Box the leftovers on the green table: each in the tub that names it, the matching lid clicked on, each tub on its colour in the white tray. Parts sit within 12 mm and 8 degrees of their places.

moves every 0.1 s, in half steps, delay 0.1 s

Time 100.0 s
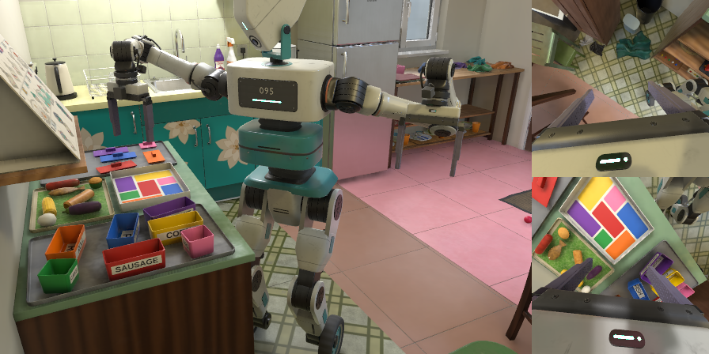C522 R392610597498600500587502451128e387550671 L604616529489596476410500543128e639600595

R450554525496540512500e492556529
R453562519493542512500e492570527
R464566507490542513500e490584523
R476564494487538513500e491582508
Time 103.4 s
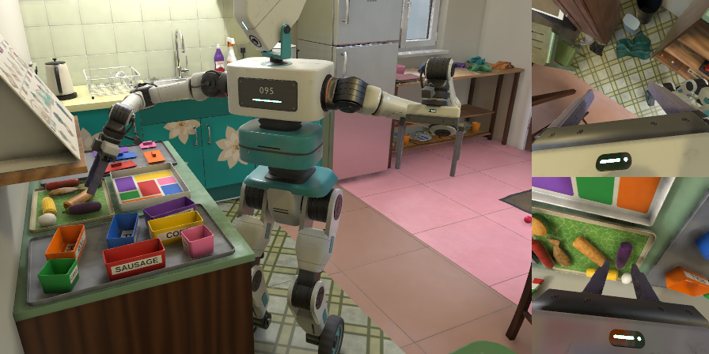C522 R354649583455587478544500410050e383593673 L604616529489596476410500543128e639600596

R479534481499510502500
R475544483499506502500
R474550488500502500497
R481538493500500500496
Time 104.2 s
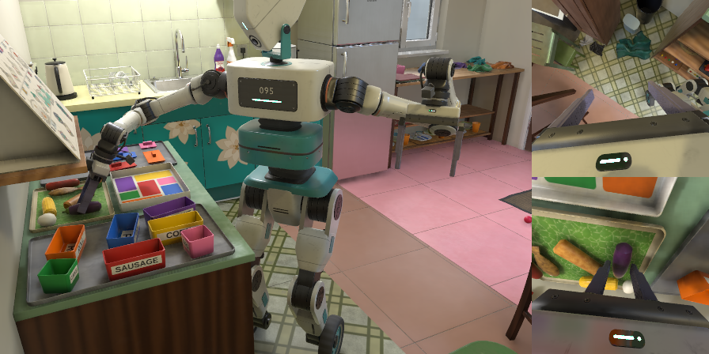C522 R347663578454587481538500408043e385606666 L604616529489596476410500543128e639600596

R500500500500500500497
hold
R500500500500500500497
hold
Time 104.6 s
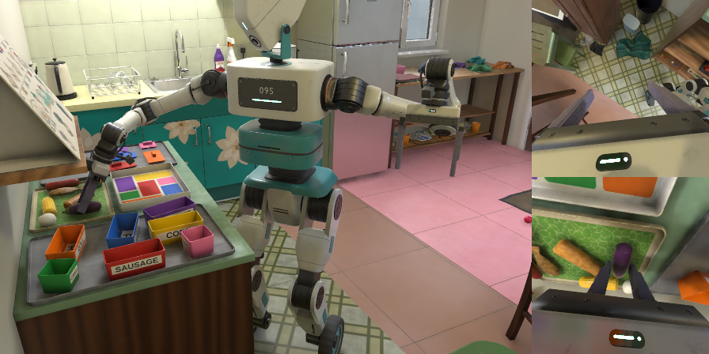C522 R347662578454587481538500408038e385606666 L604616529489597476410500543128e639600596

R500500500500500500497
hold
R500496500
R500482500
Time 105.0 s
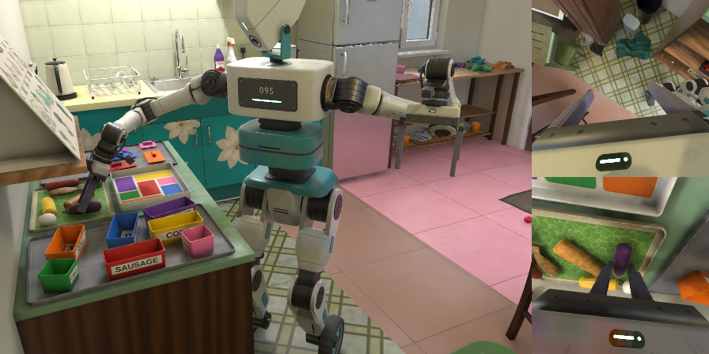C522 R347662578454587481538500408036e385606666 L604616529489597476410500543128e639600596

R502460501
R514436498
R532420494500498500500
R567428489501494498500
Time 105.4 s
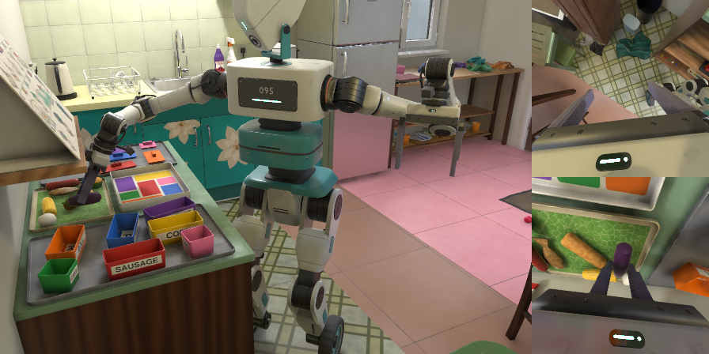C522 R350652578454587481538500408036e384603666 L604616529489597476410500543128e639600596

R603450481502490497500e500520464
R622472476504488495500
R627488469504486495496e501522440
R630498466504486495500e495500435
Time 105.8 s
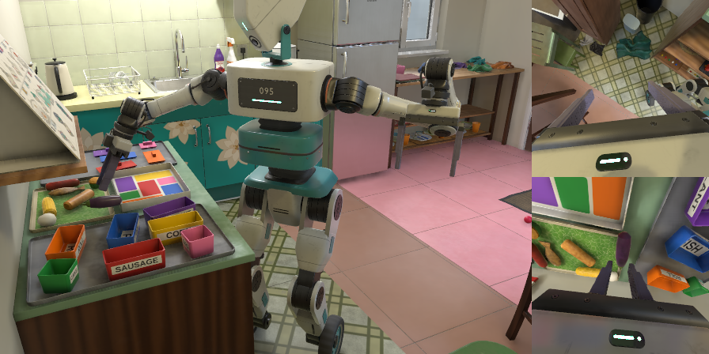C522 R372642574457588479545500411035e384606659 L604616529489597476410500543128e639600595

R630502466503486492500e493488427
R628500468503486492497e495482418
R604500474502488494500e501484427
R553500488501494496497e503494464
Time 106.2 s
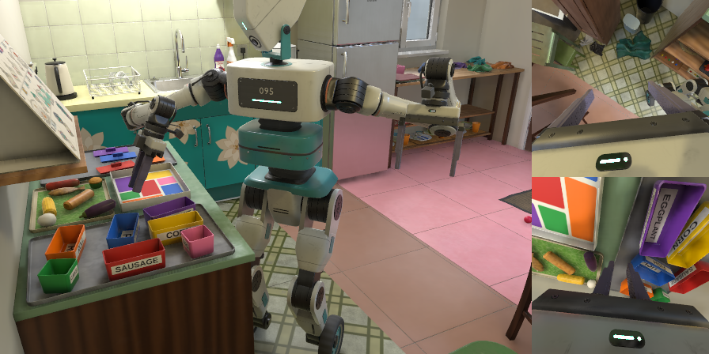C522 R399642567462590476554501416030e383604643 L604616529489597476410500543128e639600595

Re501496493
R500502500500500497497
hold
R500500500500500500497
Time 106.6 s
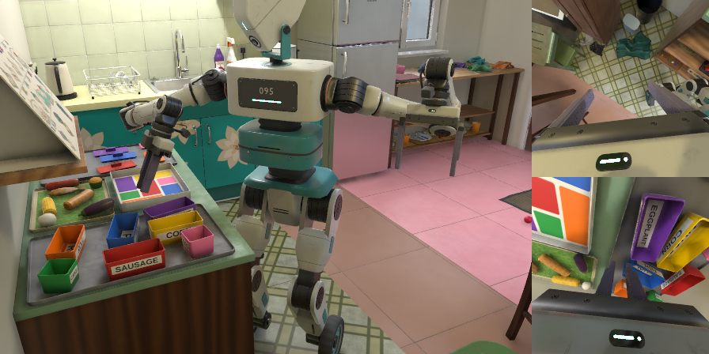C522 R403642566464590476555500417024e383603638 L604616529489597476410500543128e639600595

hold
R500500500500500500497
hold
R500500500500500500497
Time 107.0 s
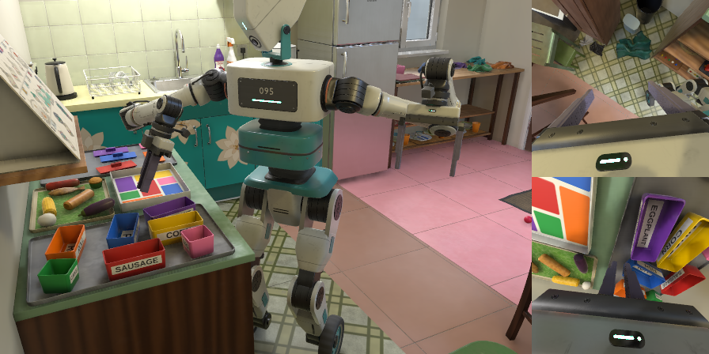C522 R403642566464590476555500417018e383603639 L604616529489596476410500543128e639600595

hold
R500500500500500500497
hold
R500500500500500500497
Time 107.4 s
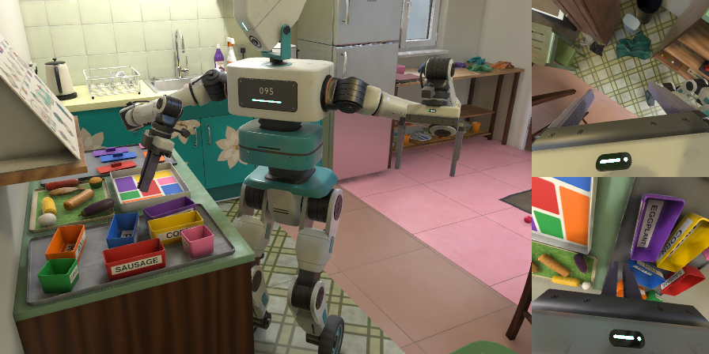C522 R403642566464590476555500417012e383603639 L604616529489596476410500543128e639600595

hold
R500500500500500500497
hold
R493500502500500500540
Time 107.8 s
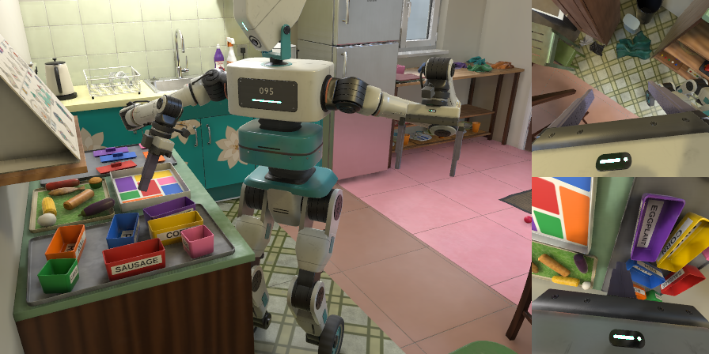C522 R403642566464590476555500417000e383603639 L604616529489596476410500543128e639600595

R481502508499500502540e490480525
R460506519499500502540e484466553
R433510531498498503540e486462583
R414514540498498503540e491454604
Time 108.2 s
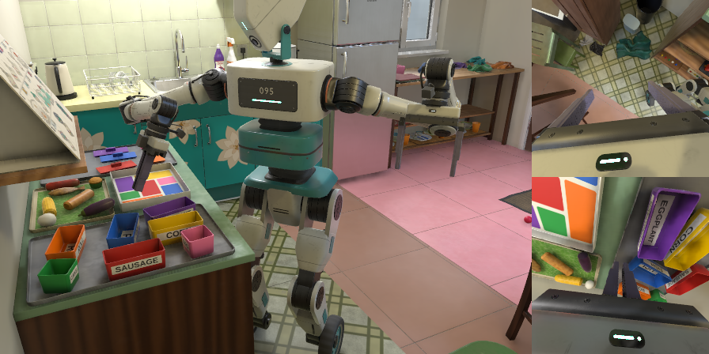C522 R396643569463590475556500417020e381599644 L604616529489597476410500543128e639600595

R402516545496498505522e501448607
R399516546496498505500
R404514542496498505500
R421510537496500505500
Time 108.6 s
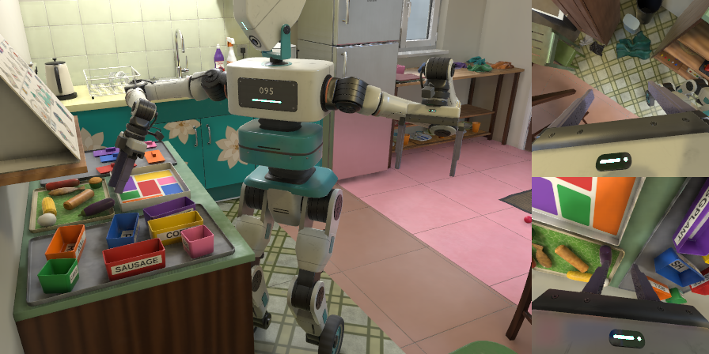C522 R375646579461588473557500418052e381588667 L604616529489596476410500543128e639600595

R448506525
R470504512
R486502505
hold
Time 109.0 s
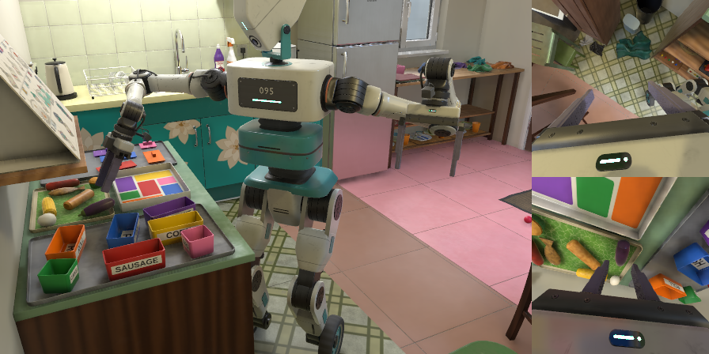C522 R365648583459587472557500418052e383581676 L604616529489596476410500543128e639600595

hold
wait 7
R501502498
hold
hold
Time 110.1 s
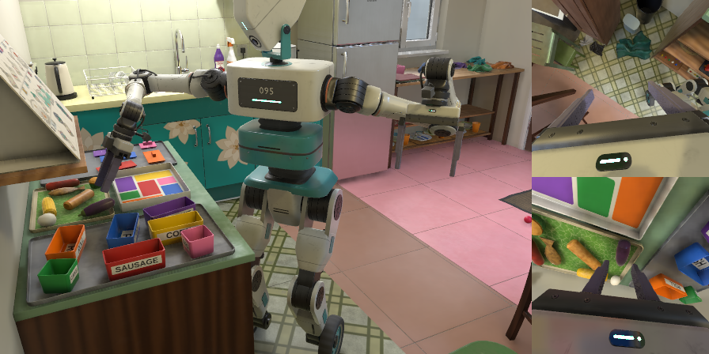C522 R365648583459587472557500418052e383581676 L604616529489596476410500543128e639600595

hold
R501512498500498500500
R502526497
R499536494
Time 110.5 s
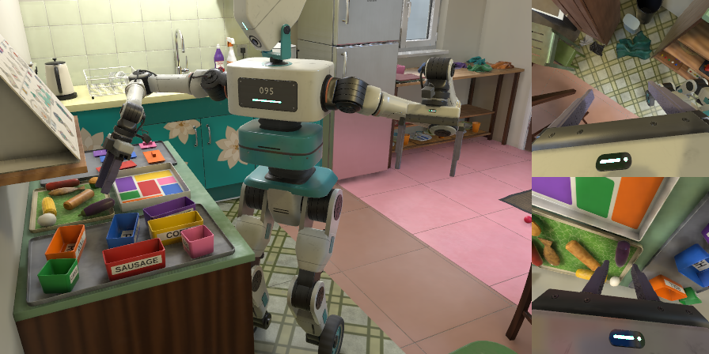C522 R365650583459587471557500418052e383581676 L604616529489596476410500543128e639600595

R493542492
R484546488
R481546485500500500497
R484534488500500500496
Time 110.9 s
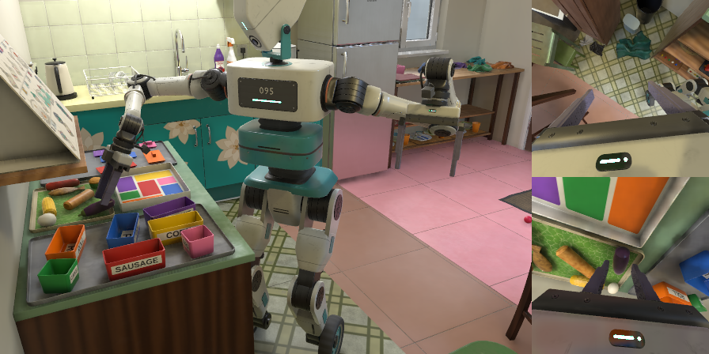C522 R363659581459587471557500418052e382585674 L604616529489596476410500543128e639600595

R491520495
R496508499
R500502500500500500497
hold
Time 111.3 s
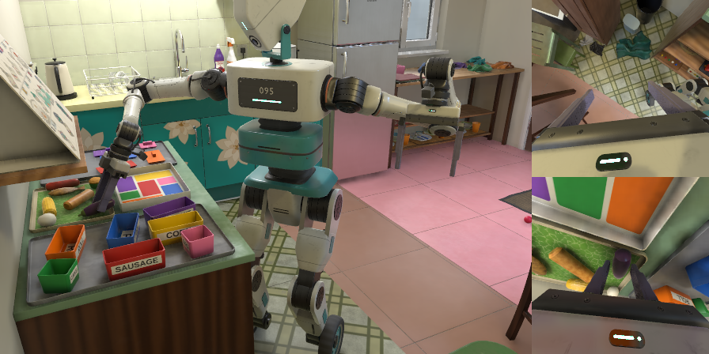C522 R361663579459587471557500418045e382587672 L604616529489596476410500543128e639600595

R500500500500500500497
hold
R500500500500500500497
hold
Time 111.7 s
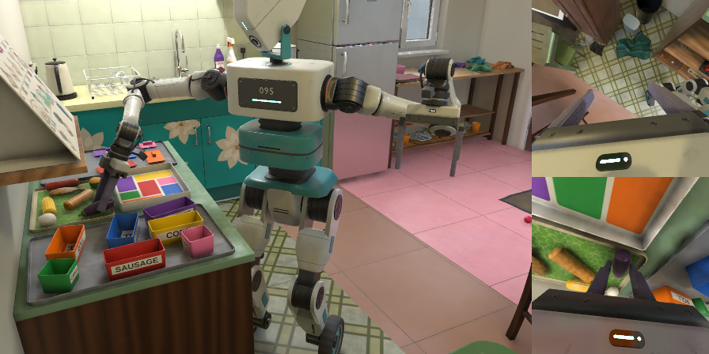C522 R361663579459587472557500418039e382587672 L604616529489596476410500543128e639600595

R500498500500500500497
hold
hold
R500500500
R500492500
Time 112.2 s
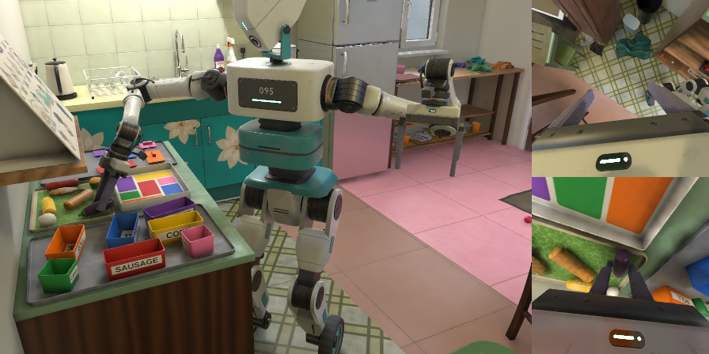C522 R361663579459587472557500418038e382587672 L604616529489597476410500543128e639600595

R500476500
R504454498
R510432497
R530424490
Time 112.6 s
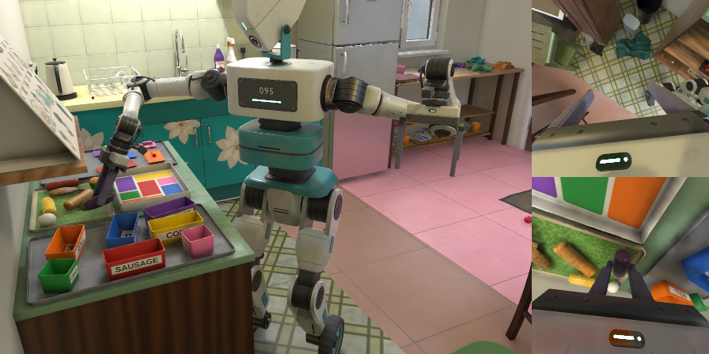C522 R362656579459587471558500418038e382586672 L604616529489597476410500543128e639600595

R565432482502500497500
R592450472505498494500
R606470468505498494500
R610486466504498495500
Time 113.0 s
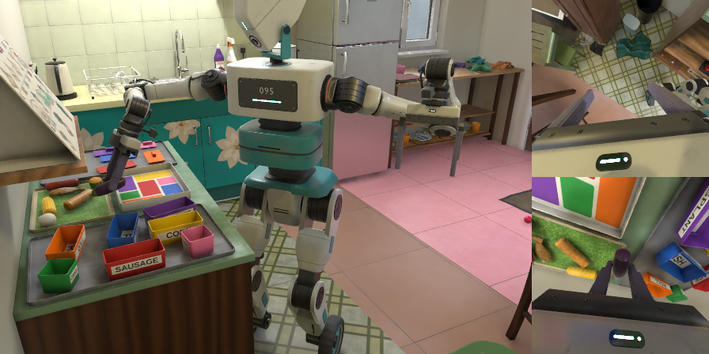C522 R377642575462588473558500419038e381588667 L604616529489597476410500543128e639600595

R612494466505498494500
R612496466505498494500e506538394
R614494467505498494500e507506389
R608498468505498494500e509482393
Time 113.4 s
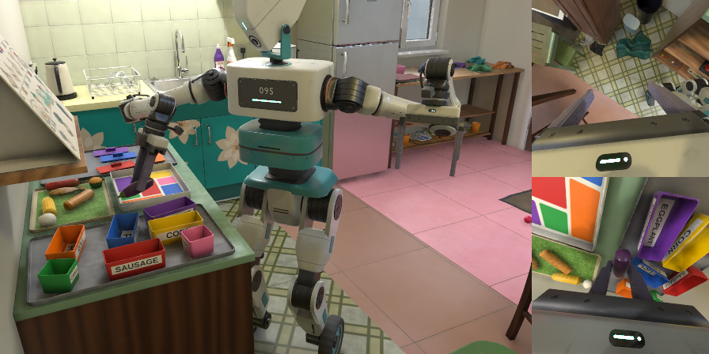C522 R401641567466591475559500419038e381599646 L604616529489597476410500543128e639600595

R599504470503498492500e515474405
R578510477e515474428
R552512485502500497500e508478453
R528510494e505482474
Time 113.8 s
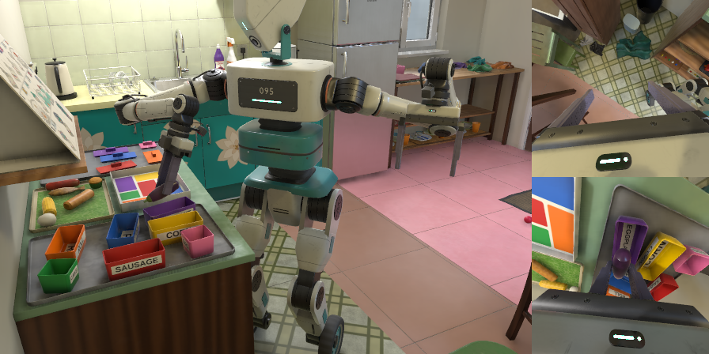C522 R421642562469592477560500420038e384594625 L604616529489597476410500543128e639600595

Re501492493
R503500500
hold
hold
hold
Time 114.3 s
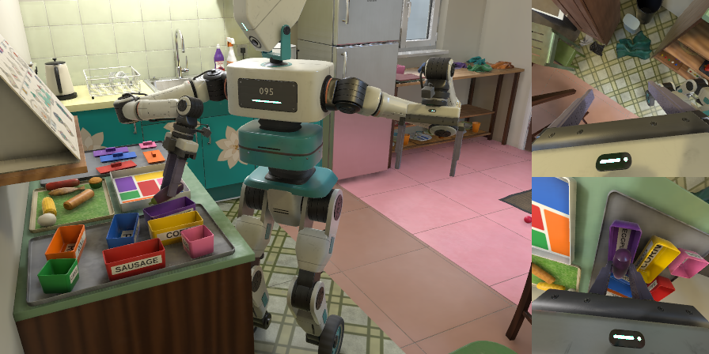C522 R423643561470593478560500420038e384592621 L604616529489597476410500543128e639600595

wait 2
R500508500496500505500
R498514499493500509500e502500497
R498518499490500513500e499488494
R498522499487500513500e501486493
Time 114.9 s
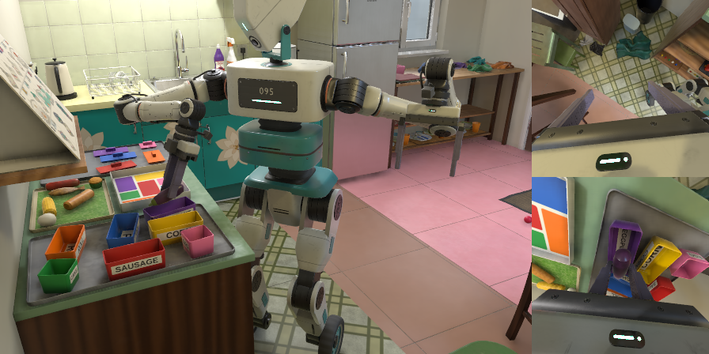C522 R423645561467591476560500420038e385592621 L604616529489596476410500543128e639600595

R500534500493500509500e501492493
R499540502496500505500
R500542500
R502540501
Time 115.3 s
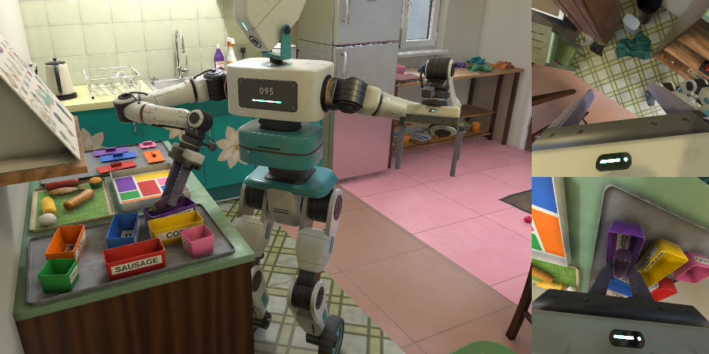C522 R423651561460587470560500420038e385591620 L604616529489596476410500543128e639600595

R502532501500500500500
R500522500500500500504
hold
R500502500
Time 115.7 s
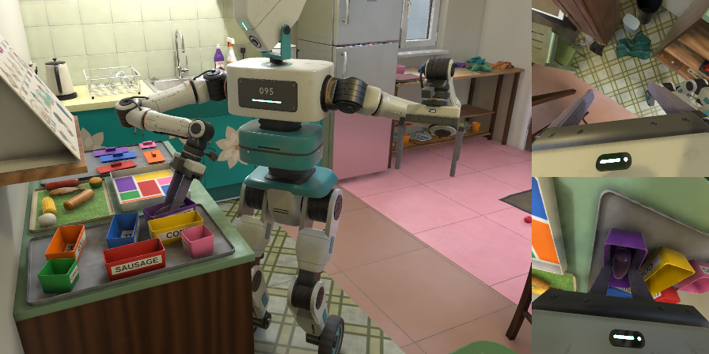C522 R423659561460587470560500420038e385594620 L604616529489597476410500543128e639600595

hold
hold
hold
hold
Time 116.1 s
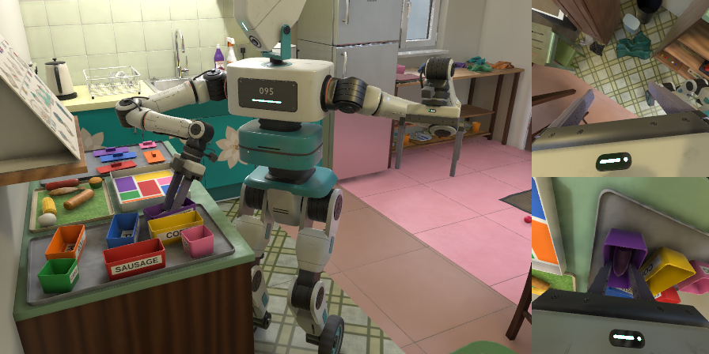C522 R423659561460587470560500420041e385595620 L604616529489596476410500543128e639600595

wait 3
R500500500500500500497
hold
hold
R500500500500500500509
hold
hold
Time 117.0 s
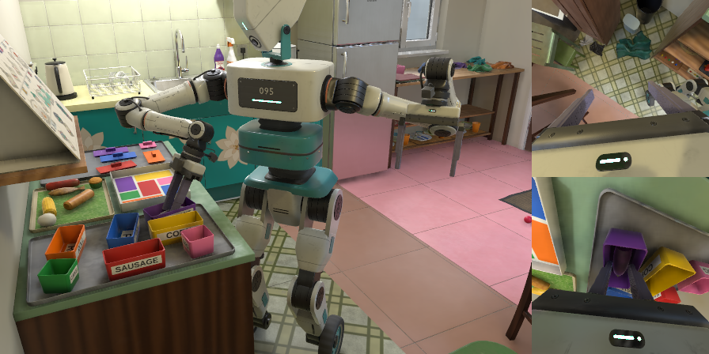C522 R423659561460587470560500420038e385595620 L604616529489597476410500543128e639600595

hold
R500500500500500500497
hold
hold
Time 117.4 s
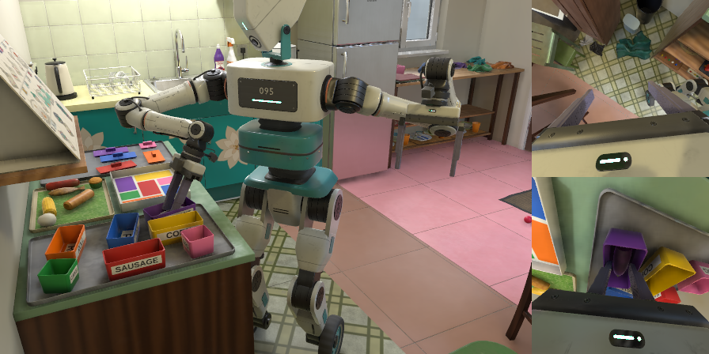C522 R423659561460587470560500420038e385595620 L604616529489596476410500543128e639600595

R500488500
R502476501
R500466500
R498464499
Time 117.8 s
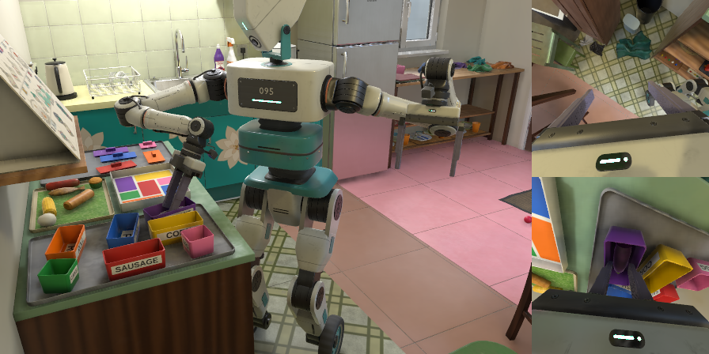C522 R423655561460587470560500420037e385593620 L604616529489597476410500543128e639600595

R500472500
R500482500
hold
R500498500
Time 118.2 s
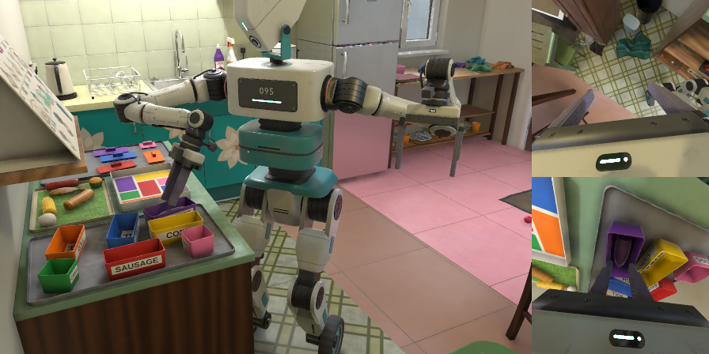C522 R423650561460587470560500420037e385591620 L604616529489596476410500543128e639600595

hold
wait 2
R484494501499504502520
R464486500496510502500
R435482503492516504500
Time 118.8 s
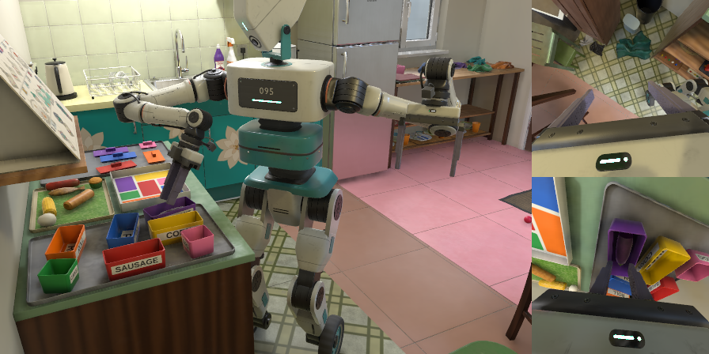C522 R420649561459586470558500419037e385590620 L604616529489597476410500543128e639600595

R409482503488522506500
R391486504485526506500
R382492505484528505500
R380496506482528507500
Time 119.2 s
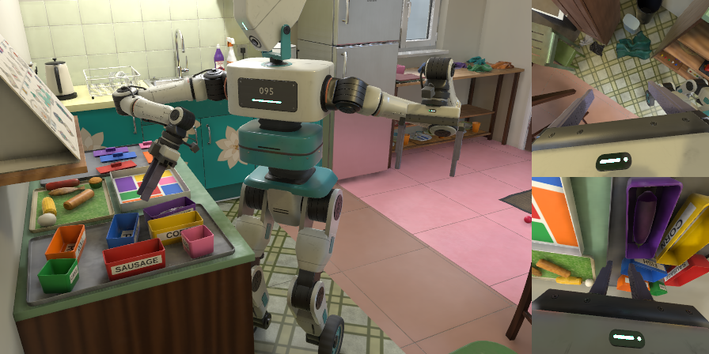C522 R400646562451582470543493410037e380588633 L604616529489596476410500543128e639600595

R381494504481528508500
R382494505481528508500
R381494507480528507500
R381494507480526507500
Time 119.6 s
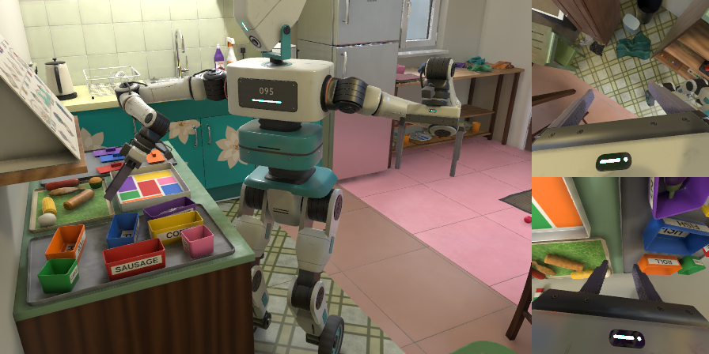C522 R374645563440575471524482405057e378587647 L604616529489596476410500543128e639600595

R382498505480524507500
R394504504480522507500
R406510503482518507500
R435514503489510504500
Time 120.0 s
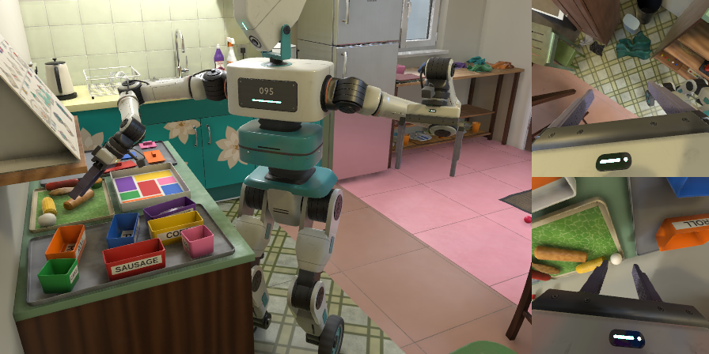C522 R349645564432568472508468405057e379586655 L604616529489596476410500543128e639600595

R463512502496504502500
R487508500499502502500
hold
R500500500
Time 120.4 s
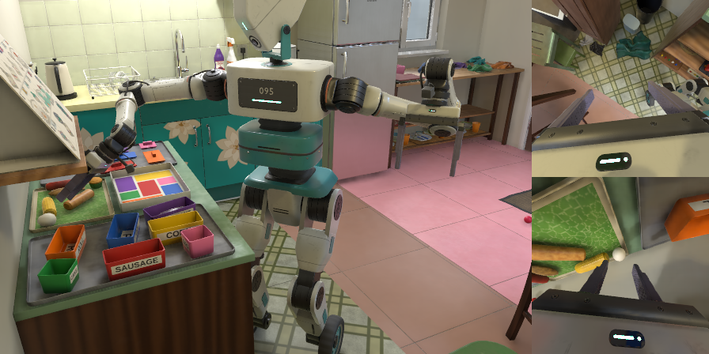C522 R342647565430566472505465406057e379587656 L604616529489596476410500543128e639600595

hold
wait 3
R497494518493502492493
R492488539483506482500
R487492573474512468500
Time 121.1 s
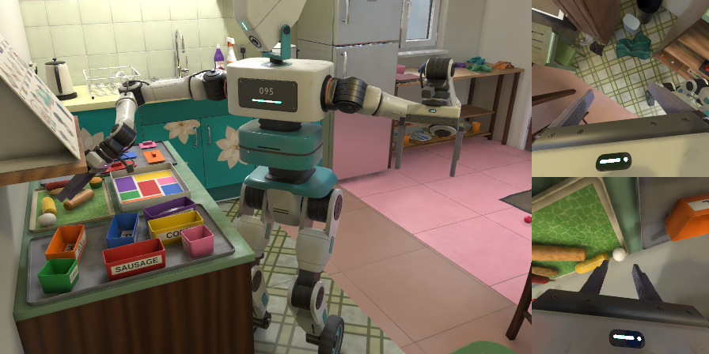C522 R341647566431566471504464407057e379586658 L604616529489597476410500543128e639600595

R481498597467516457500
R475498602464518449500
R467496596464522445500
R459494577468524443500e532484560
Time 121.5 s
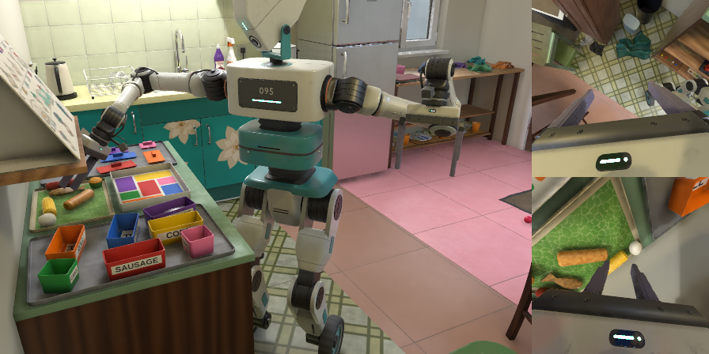C522 R337646585449577462480446418050e386578683 L604616529489596476410500543128e639600595

R454494553472526441500e513502523
R456498524476526439500
R460504499479526439500
R464506475484526442500
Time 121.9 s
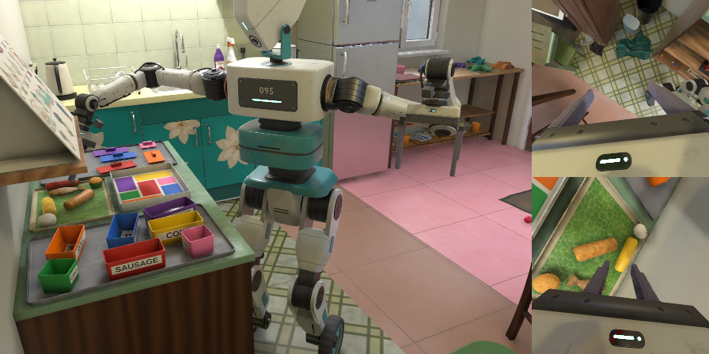C522 R327644597476584452441448438050e389576689 L604616529489596476410500543128e639600596

R469504461489524446500
R478504460494516462500
R484506472496510479500
R490504487499506492500
